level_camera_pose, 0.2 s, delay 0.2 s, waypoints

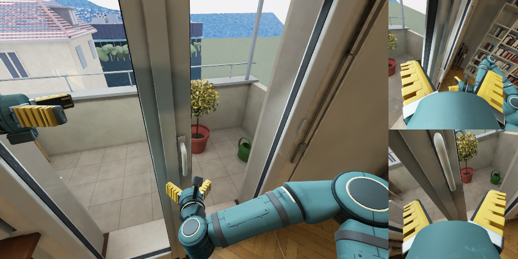R -20 471 347, -13 29 95, 99 6 12, 87. L -267 159 311, 87 7 48, 49 -18 -85, 87. Camera 1546, 0 58 82, 100 0 0
R495618337487529595599506512087 L433540328587507548549482415087

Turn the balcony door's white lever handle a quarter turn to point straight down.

R498609325488540591599504512087 L433540328587507549549482415087
